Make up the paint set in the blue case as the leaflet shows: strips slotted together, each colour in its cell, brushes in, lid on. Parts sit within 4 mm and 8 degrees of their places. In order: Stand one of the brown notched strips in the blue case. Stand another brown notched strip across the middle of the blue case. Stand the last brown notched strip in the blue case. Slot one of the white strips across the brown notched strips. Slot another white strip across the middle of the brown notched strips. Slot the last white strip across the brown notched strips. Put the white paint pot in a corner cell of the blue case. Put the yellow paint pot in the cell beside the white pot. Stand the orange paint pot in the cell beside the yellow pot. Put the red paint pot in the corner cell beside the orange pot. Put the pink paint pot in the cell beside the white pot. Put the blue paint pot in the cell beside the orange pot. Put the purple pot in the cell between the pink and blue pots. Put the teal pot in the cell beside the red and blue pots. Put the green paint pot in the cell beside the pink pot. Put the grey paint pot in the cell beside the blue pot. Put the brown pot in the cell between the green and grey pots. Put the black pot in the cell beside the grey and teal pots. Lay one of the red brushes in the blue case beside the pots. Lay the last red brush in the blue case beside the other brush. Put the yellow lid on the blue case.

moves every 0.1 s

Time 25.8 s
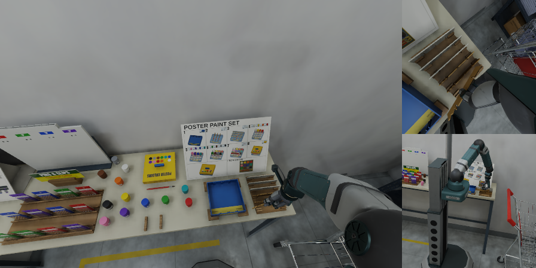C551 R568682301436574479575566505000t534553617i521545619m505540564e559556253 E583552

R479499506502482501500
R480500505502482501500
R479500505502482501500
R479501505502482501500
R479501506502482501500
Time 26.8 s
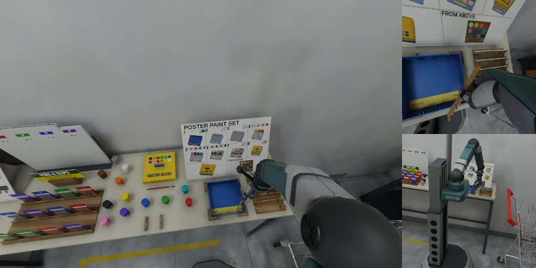C551 R546682306458575449553566554000t534553617i521545619m505540564e546557258 E583552

R478501505502482501500
R478501505502482501500
R478500505502482501500
R478501505502482501500
R477501504502482501500
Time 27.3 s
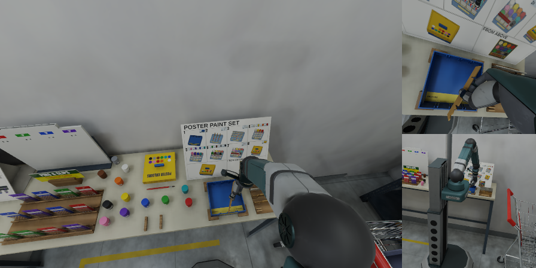C551 R535683309476577440532564570000t534553617i521545619m505540564e539558259 E583552

R478501504502483500500
R478500505502483500500
R479500505502483500500
R481500504502485500500
R486501502501488500500
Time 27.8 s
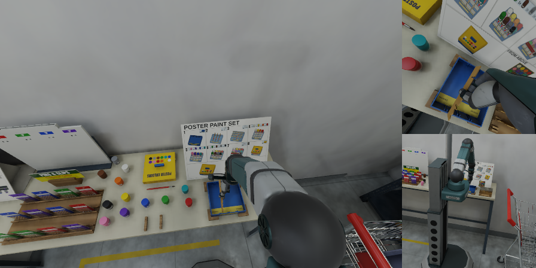C551 R525683311493579438509562578000t534553617i521545619m505540564e532559260 E583552

R490500501501492500500
R495500501501496500500
hold
hold
hold
R500503500501500500500
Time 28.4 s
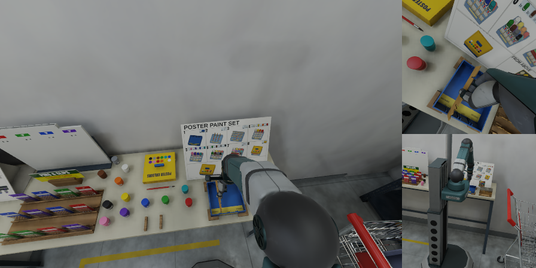C551 R523684311496579439505561579000t534553617i521545619m505540564e530559260 E583552

R500507500502499500500
R500510500500499500500
R500510499497500500500
R499510500497500500500
R499510500498500500500
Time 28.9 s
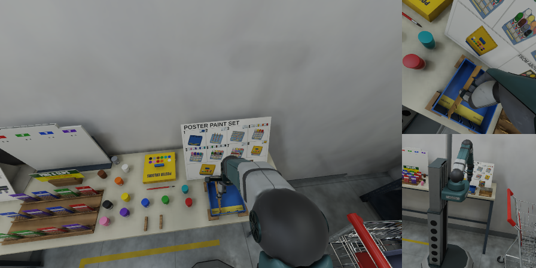C551 R523688312497578438504562578000t534552617i520545619m505540564e530562263 E583552

R499511500
R499513500
R499516499
R500516499
R500513498
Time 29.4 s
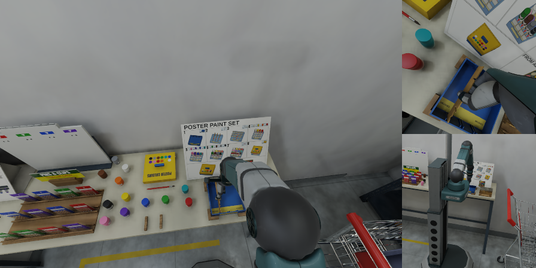C551 R522692313497578438504562578000t534547619i520537615m505540564e530565265 E583552

hold
hold
hold
Rt494500503i500508505
Rt501501501i500513507
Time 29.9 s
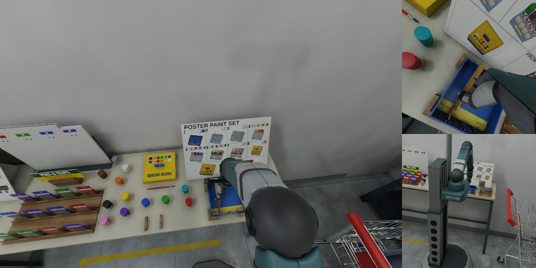C551 R522693312497578438504563578000t535548619i520542618m505540564e530566265 E583552

Rt500503499i500516507
Rt500503498i500515505
Rt500501499i501505502
Rt500502498i501493497
Rt500501499i500484493
